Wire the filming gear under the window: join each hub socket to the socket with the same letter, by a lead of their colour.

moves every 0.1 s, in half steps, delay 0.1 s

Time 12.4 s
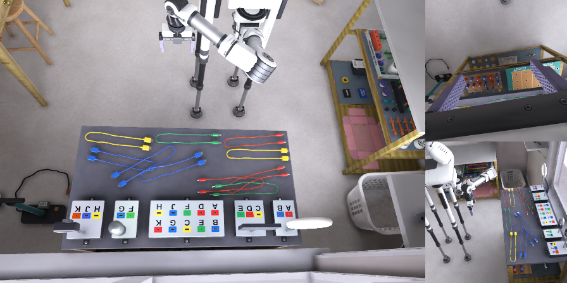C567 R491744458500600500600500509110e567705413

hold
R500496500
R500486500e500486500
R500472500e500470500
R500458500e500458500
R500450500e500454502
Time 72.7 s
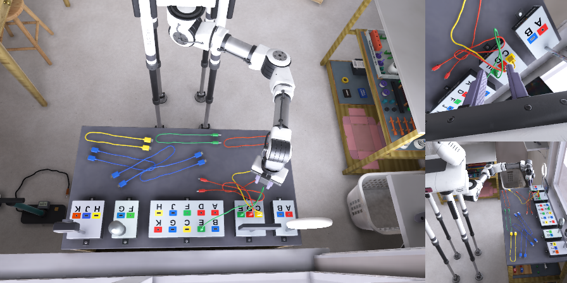C567 R577750322508599489586487451034e582704418

R561530581541512473500e501474508
R561542585543512472500e501476508
R561548583543514472500
R560554579541514471500
R556560576541512471503e500498498
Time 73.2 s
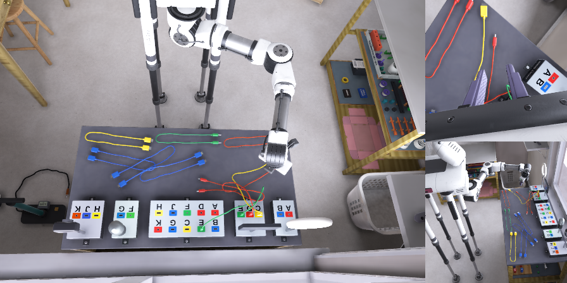C567 R594761343534591522576488436034e583701420

R553564570541512471500e494494487
R551566566541514473500e491496477
R546572559541514473500e486506468
R539572550539512473500e483524460
R527570537533510476500e483542462
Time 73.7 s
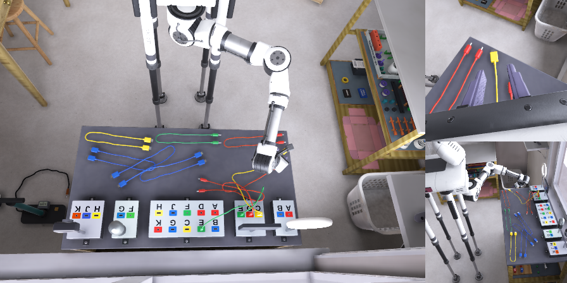C567 R607780360559566547565496424037e580702414

R519560524526508483500e484542468
R510544513515506490500e487528475
R502526504507502495500
R500508500
hold
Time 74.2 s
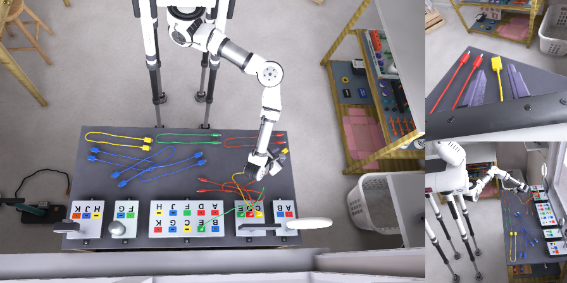C567 R610790364566553553562500422037e577709408

hold
hold
R507502505498500500495
R516506512
R527512521
R533518524
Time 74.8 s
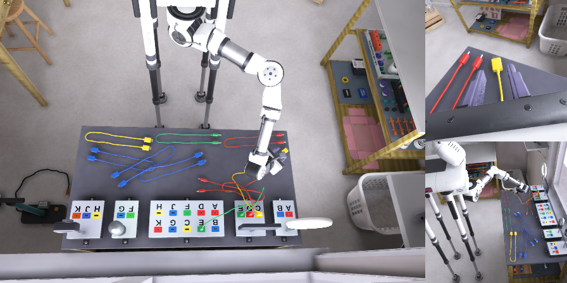C567 R612791365566553552562499422035e579709410

R529520521
R520522516
R511520509
R507514505
hold
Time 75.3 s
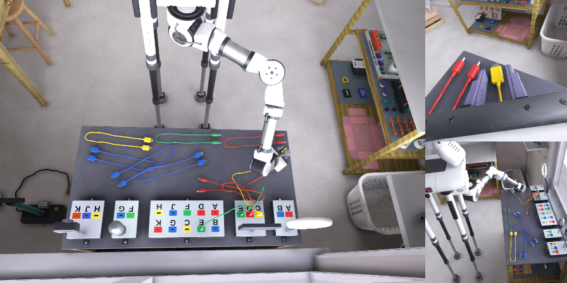C567 R618796370566553552562500422032e580712413

hold
R500500500
hold
R500500500500500500468
hold
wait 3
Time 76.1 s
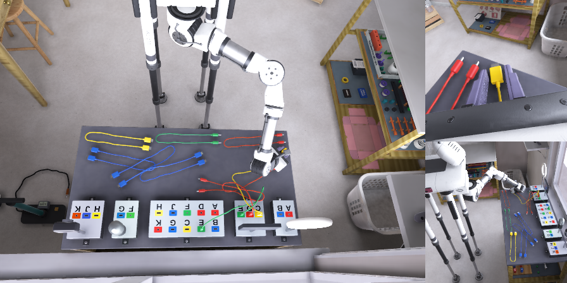C567 R618796370566553552562500422019e580712413

hold
hold
R498492502
R495484505498498500500
R483468512492496503500
R471456522489494505500
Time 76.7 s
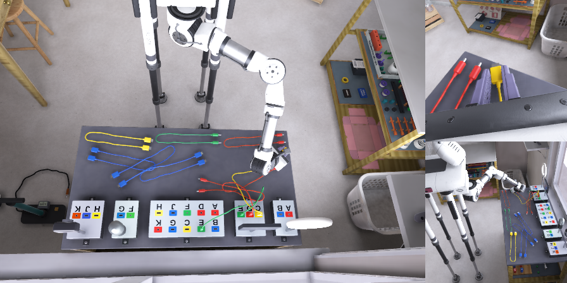C567 R616793371565555552563498422019e581709415

R451444530483490510500e521442552
R436440534477486513500e522444566
R423438528473486513500e518450566
R415442517473486513500e508444549
R408446504475486513500e497438527
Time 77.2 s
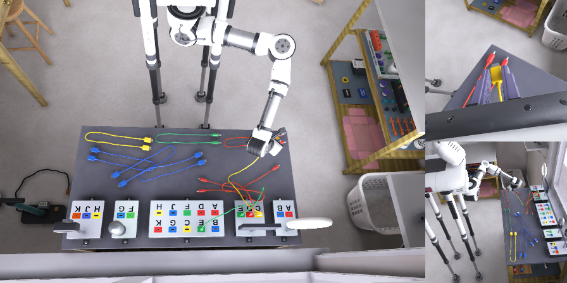C567 R599777378554571544571489430019e586695431

R404450490473484513500e496454519
R402456476473484513500e497474510
R403460466473486513500e496486499
R402466456473486513500e497496490
R403470448473486513500e495504478
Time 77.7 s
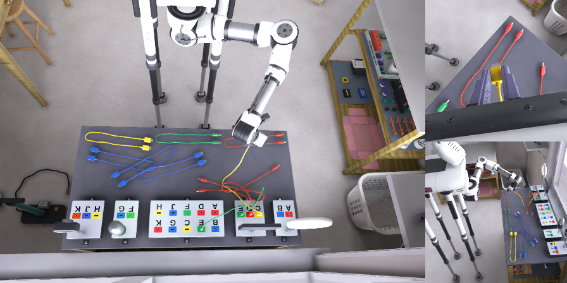C567 R573765372540586531581482444019e585687432

R406476439473486513500e494508470
R409480435473486513500e492510465
R411484431473488513500e489512459
R414486426471488514500e486514455
R418490422471486514500e484516452
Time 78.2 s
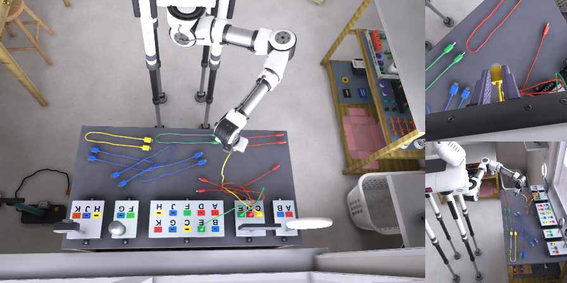C567 R549760354527596512589480459019e582690422

R419492419473486513500e481518448
R421496415473488513500e479518448
R424500413471488514500e479536448
R428502410471488512500
R432506408473486511500
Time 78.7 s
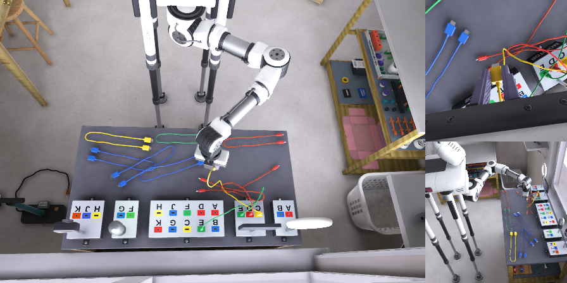C567 R528759332515598490595483475019e576697407

R436510405471486514500
R441514403471488514500
R447518402471488512500e466530454
R453524399471488512500e464528456
R463532400471488512500e467536462
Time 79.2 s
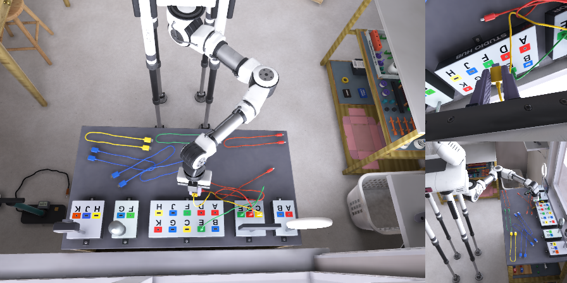C567 R512763305506594468599491490019e567705394

R475540400471488512500
R487546411473488511500
R497550426477490509500e478546483
R504550449485494506500e485534490
R504544469490496503500
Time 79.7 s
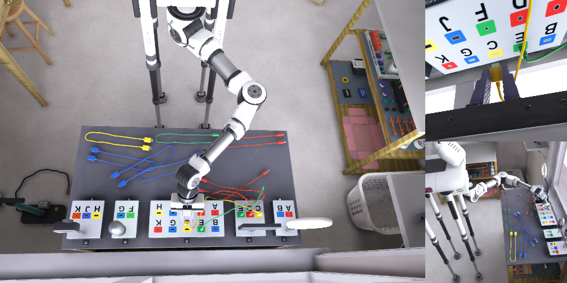C567 R508775284501586450600500501019e560717387

R504534485
R503518496
R502508500
hold
hold
